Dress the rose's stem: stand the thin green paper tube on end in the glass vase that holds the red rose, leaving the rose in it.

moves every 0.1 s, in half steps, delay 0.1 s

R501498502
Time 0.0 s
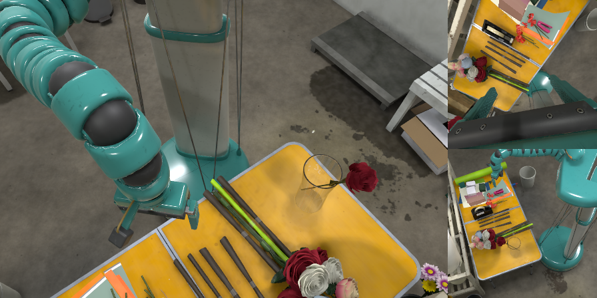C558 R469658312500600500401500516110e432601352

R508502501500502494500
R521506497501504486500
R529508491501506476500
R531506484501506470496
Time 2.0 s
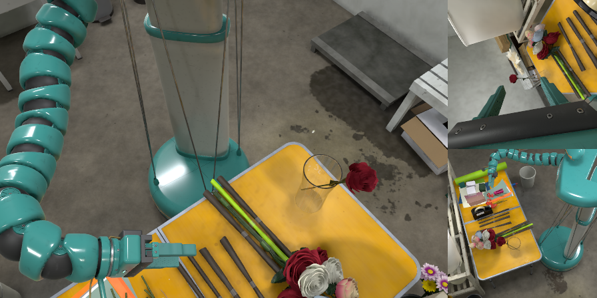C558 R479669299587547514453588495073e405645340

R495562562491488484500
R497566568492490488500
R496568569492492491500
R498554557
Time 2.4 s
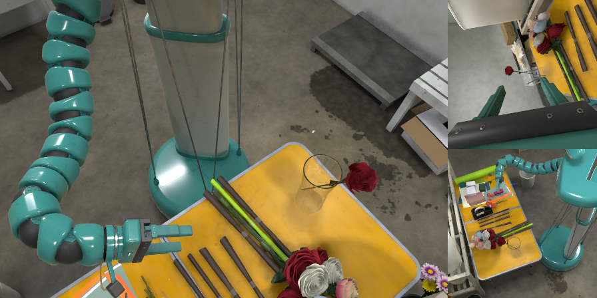C558 R477683312591538517464592486073e406670351

R500532531499496498500
R501518520500496500500
R500518513
R500518513
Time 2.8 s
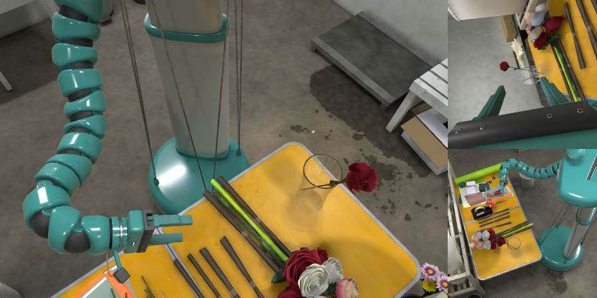C558 R476690319591537519466593484073e409680358

R501510517497498500500
R501506520
R503508519e474534501
R503512516499498498500e477526501
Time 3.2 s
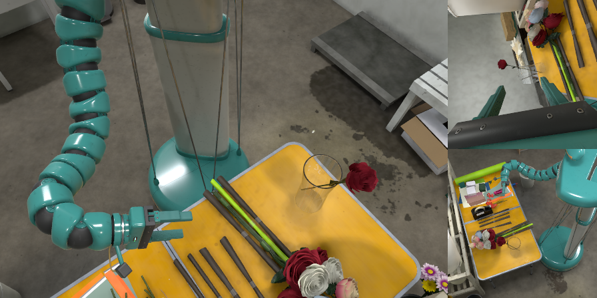C558 R476692322591537519466592483073e409684360

R501510517
R501512517497498500500
R500526531e494528526
R498550557494498500500e483550551
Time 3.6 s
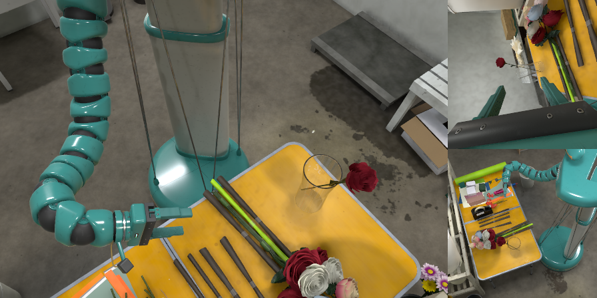C558 R476695325591536520467593481073e406689362

R498570578493498501500e474562572
R498574584491496502500e470556578
R498574584491496502500e465548579
R496574585493498504500e461538581
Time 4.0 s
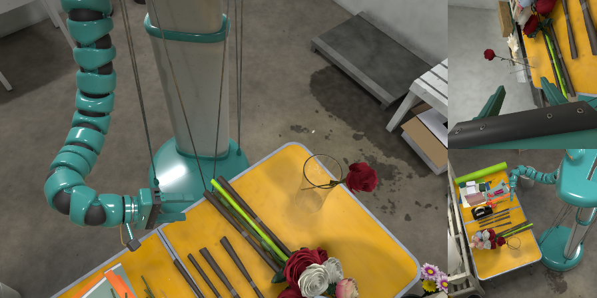C558 R475708339591538519467591476073e401700376

R498574584493498504500e463534584
R497572586493498504500e473534583
R498570584493500504500
R499572585492500506500
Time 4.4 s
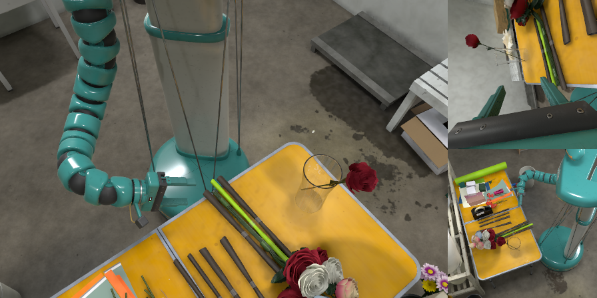C558 R474725359589542517464588470073e394708394

R499572582492500506500
R499570582492500506500
R498564575494500505500
R499552561495500504500e488512560
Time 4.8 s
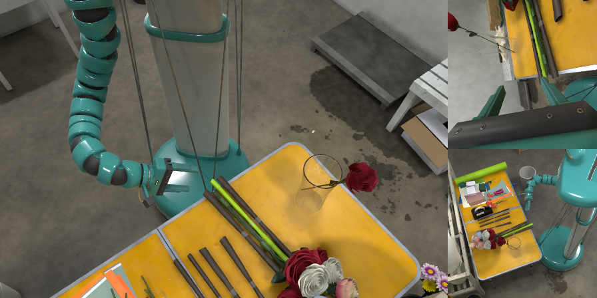C558 R473741376587547514460585465073e392715413

R499544551497500505500
R499544551495500507500
R501532538
R503514521
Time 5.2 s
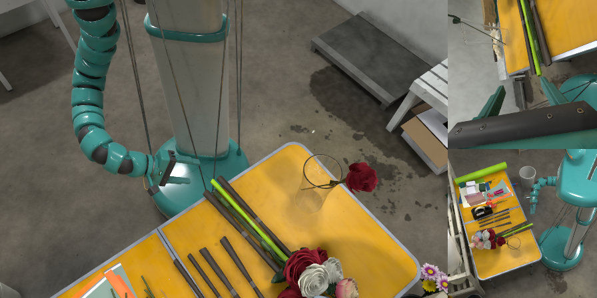C558 R473750387586550512457582462073e390717425

hold
hold
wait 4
R504500502
hold
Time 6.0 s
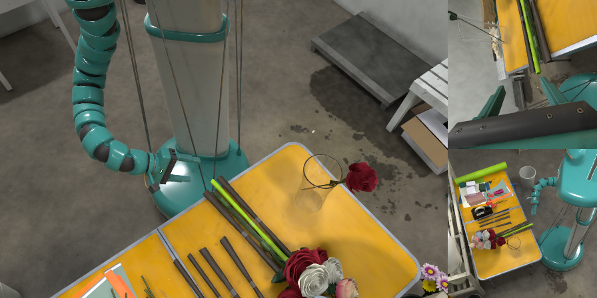C558 R473751388585550512457582462073e390718428

hold
hold
R500504500e497504500
R500516500e497518500
R503534500e500534500
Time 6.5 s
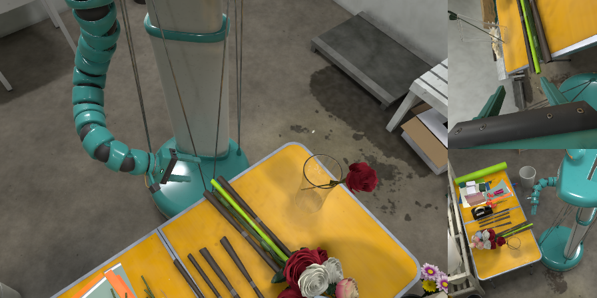C558 R473752388585550512457582462073e390718428

R503546500e501544502
R501550502e501546502
R501548502e501544502
R501540502e500540500
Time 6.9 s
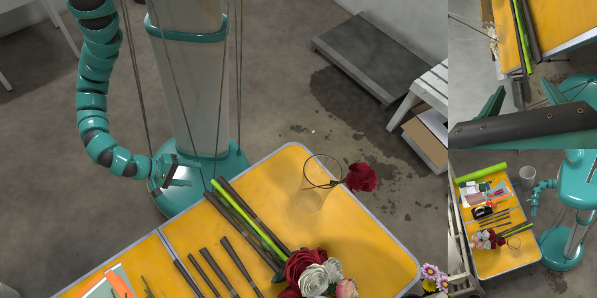C558 R473761388586550513457582462073e390727428

R503524500e496532498
hold
hold
hold
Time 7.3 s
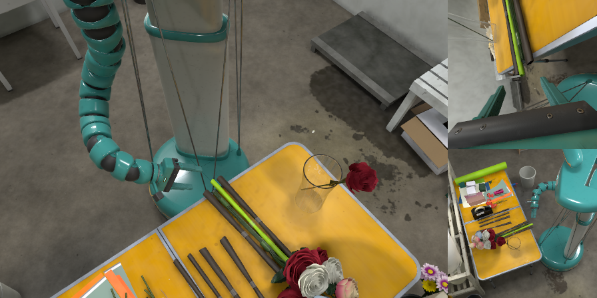C558 R473766388585550512457582462073e389733428

hold
hold
R523510502500500500496
R544520502
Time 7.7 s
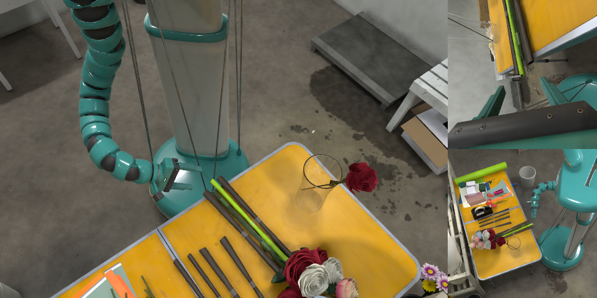C558 R473766388585550512457582462073e390733428

R549526503498502501496
R544524502
R535520504
R529516504500500500496
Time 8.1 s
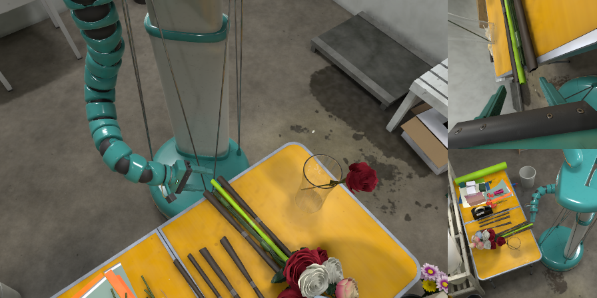C558 R483771389586550512457582462069e396736427

R524514503
R521512503500502503496
R513508502500502503496
R506502500500500500500
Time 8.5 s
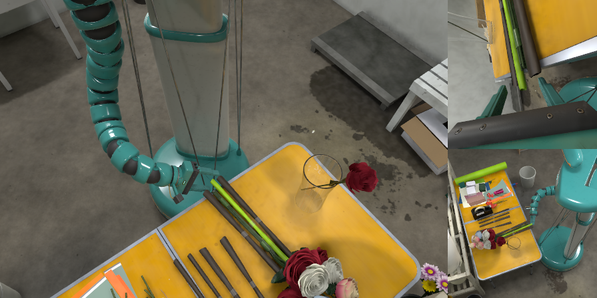C558 R488774389585551512456582462065e400738426

R501500502500500500496
hold
R501500502500500500496
hold
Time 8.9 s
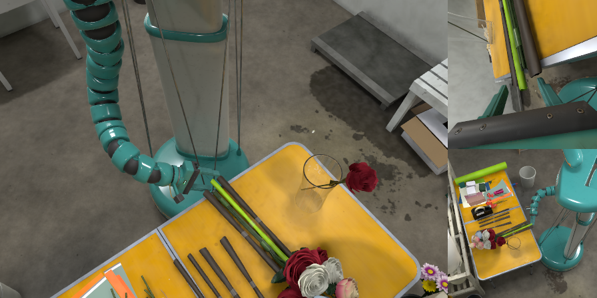C558 R488774390585551512456582462061e400738426

R503500500500500500496
hold
R501500502500500500496
R500500500
R502500499500500500496
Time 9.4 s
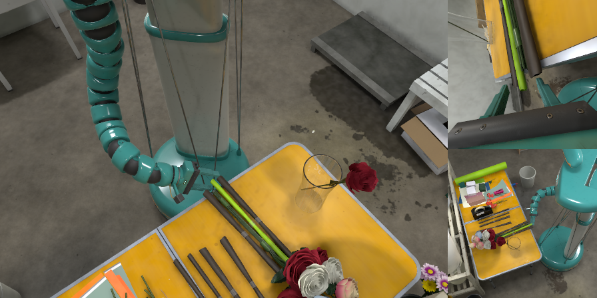C558 R488774390585551512457582463057e400738426

R503500500
hold
hold
hold
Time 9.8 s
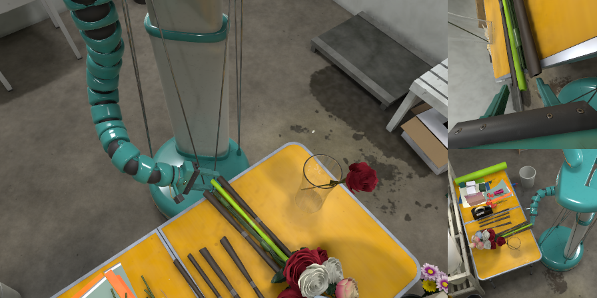C558 R488774389585551512457582463057e400738426

R500500500498500501496
R501500502498500501496
hold
R503500500500500500496
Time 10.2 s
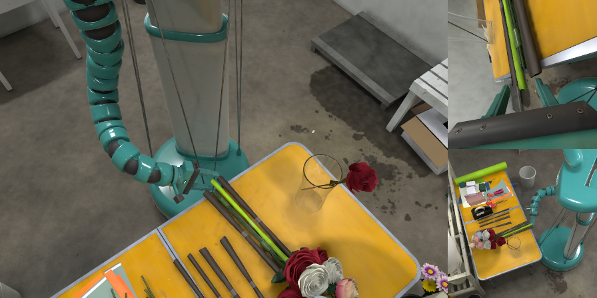C558 R488774389585551511456582462053e400738427

R502500499500500500496
hold
R501500502500500500496
hold
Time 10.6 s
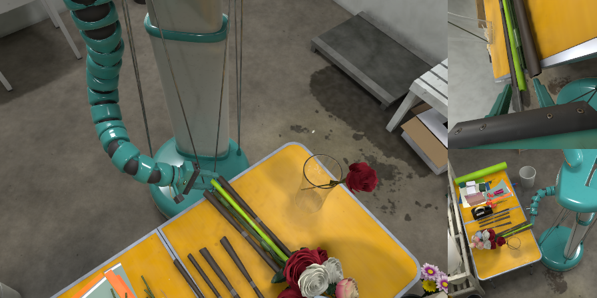C558 R488774389585551512457582462041e400738426

R501500502500500500496
hold
R503500500501500502496
hold
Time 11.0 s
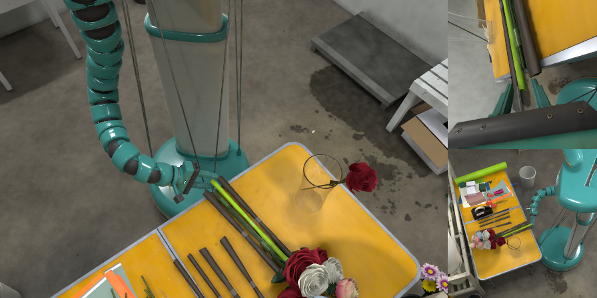C558 R488774390585551512457582462033e400738427

R501500502500500500496
hold
R500500500500500500496
hold
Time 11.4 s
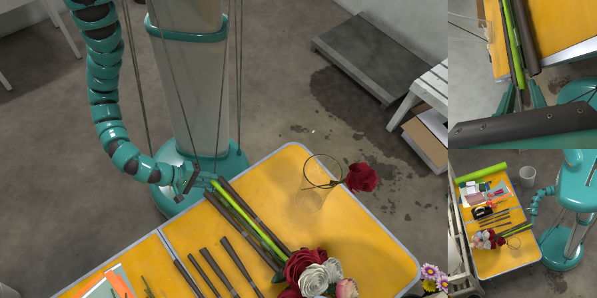C558 R488775390585551512457582462025e400738427

R503500500500500500496
hold
R503498500500500500496
hold
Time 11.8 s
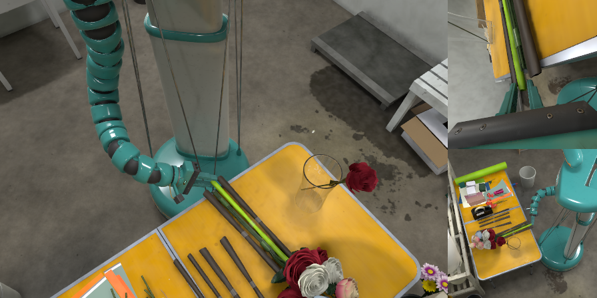C558 R488775390585551512457582463017e400738426

R501500502498500501496
hold
R501500502500500500496
R502500499500500500505
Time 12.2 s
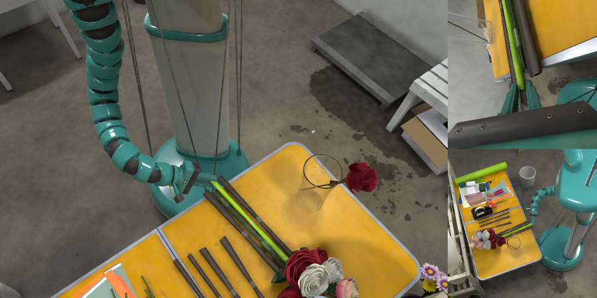C558 R488774390585551512456582462016e400738427

hold
hold
R501500502
R500500506
R489498518
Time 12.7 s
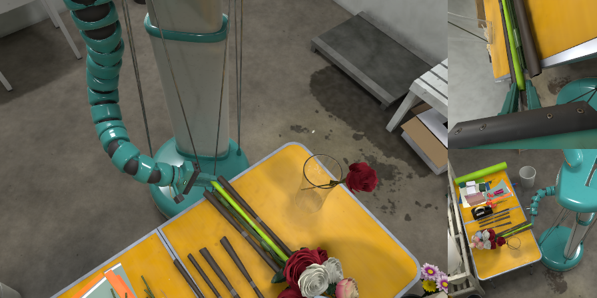C558 R488774389585551512456582462016e400738426

R475496532e471494530
R462494545e461490544
R458490552e459488551
R457484555
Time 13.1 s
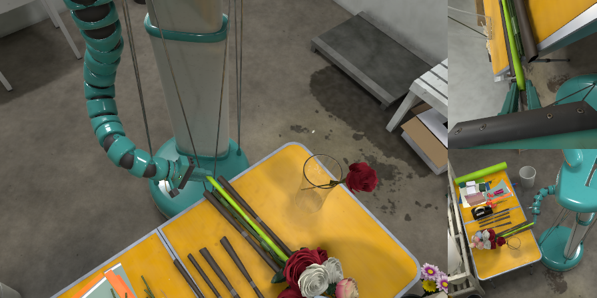C558 R482774395585551511456581462016e395736432

R460476552
R468458540
R479444528503498497500
R493432511512496498500e491476492
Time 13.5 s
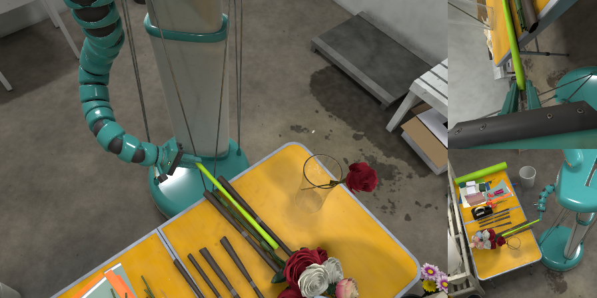C558 R473768406585552511456581462016e387732444

R504422499520492499500e500482460
R512412492528492499500e511488436
R515400493534490500500e515488422
R518390487537492500500e502474401
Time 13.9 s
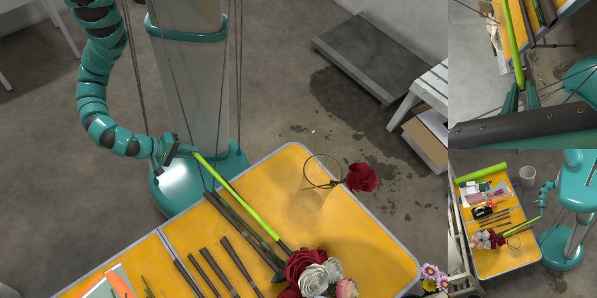C558 R473753407585549520457586472016e387728438

R522388486538494502500e500464392
R525388486536496506500e496450388
R530388485535498507500e504448394
R533388483534502506500e516452402
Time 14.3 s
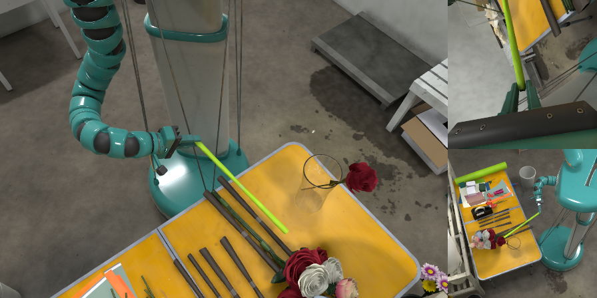C558 R477730404582544536455589493016e387720417

R534390481532504507500e524452408
R537392482531506508500e527446411
R541392481529508509500e531438413
R544392478528510511500e532430417
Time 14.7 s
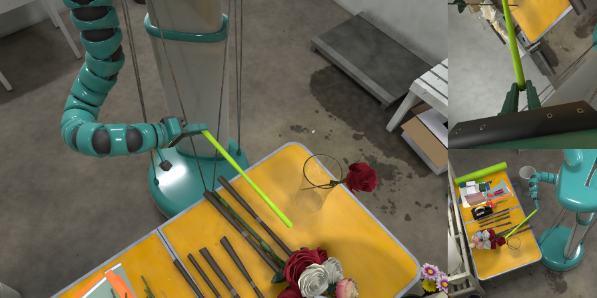C558 R483707400580540544450585515016e391709397

R547392478528512511500e542432422
R551396477526514512500
R553398476524516513500
R556400476523518512500
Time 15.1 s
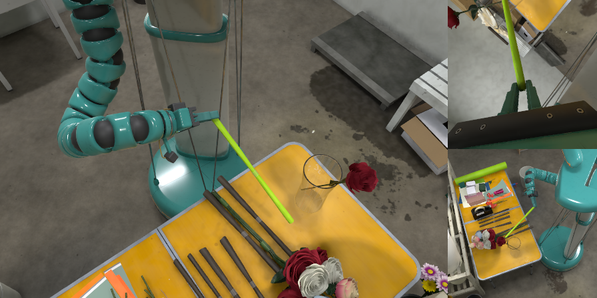C558 R493685395580539545444575535016e399694380

R559400476523520512500
R561402477523520512500
R563404472522522513500
R566406473520524512500
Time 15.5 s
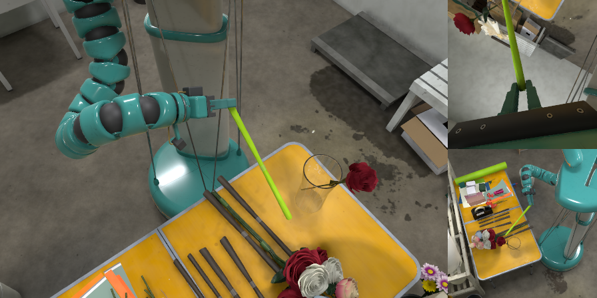C558 R504665390582540541443562554016e409675369

R569406473520524512500e575426473
R570410472520526512500e587432479
R575412471520526512500e592434485
R578414471520526512500e595430495
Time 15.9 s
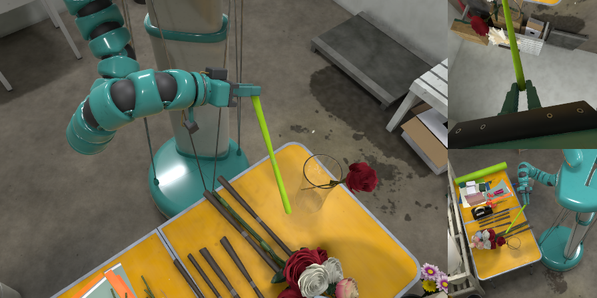C558 R517647383584542534448546572016e425659363

R579418472520526512500e597430506
R582418473521526509500e603434513
R585422470521526509500e609438520
R588428470523526509500e614440526
